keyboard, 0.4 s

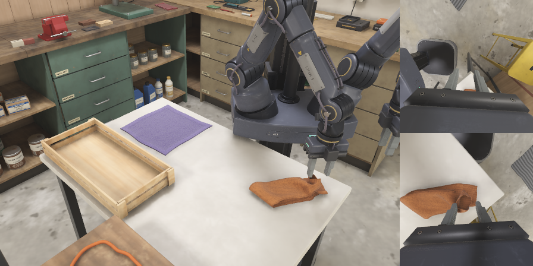R 364 655 747, 0 100 0, 99 0 11, 44. L 563 585 782, 0 100 1, -3 1 -100, 35. Base. Camera 1528, 0 57 82, 100 0 0

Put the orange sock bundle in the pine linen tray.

R> a47 r14 s12 q4 z4
